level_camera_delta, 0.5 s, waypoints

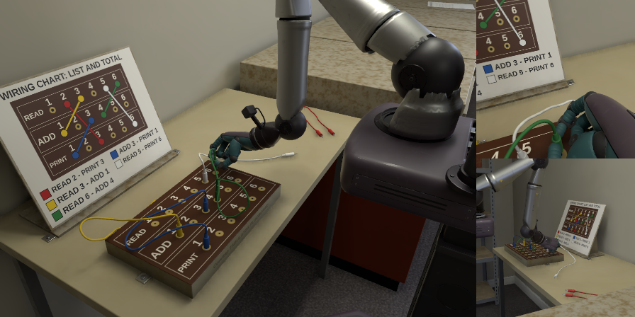R -66 546 856, -62 72 -31, -47 -2 88, 1, tips 18 35 106, 18 58 108, 7 45 63, -10 43 56, -22 41 51. Base. Camera 612, 0 52 85, 100 0 0

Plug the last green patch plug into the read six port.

R500504499500500500499t500508496i502491494m500500500r500500500l500500500 B500500500
